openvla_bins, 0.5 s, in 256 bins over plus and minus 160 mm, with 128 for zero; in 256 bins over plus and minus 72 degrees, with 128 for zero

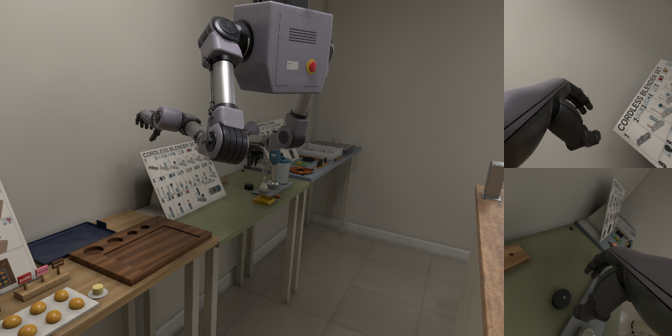R -2 -16 1936, -6 97 25, 29 -23 93, 62, tips 15 8 124, 24 85 126, 5 85 126, -11 40 66, -27 38 60. L -374 -132 1386, -47 56 68, 27 83 -49, 40, tips 15 -19 124, 23 -74 125, 5 -75 125, -13 -75 122, -34 -75 109. Base. Camera 1393, 6 -97 -26

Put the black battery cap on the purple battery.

126 171 139 128 136 130 164 128 128 128 128 128 128 128 128 128 128 128 128 128 128 128 128 128 128 128 128 128 107 128 128 128 128 128 128 128 128 128 128 128 128 128 128 128 128 128 128
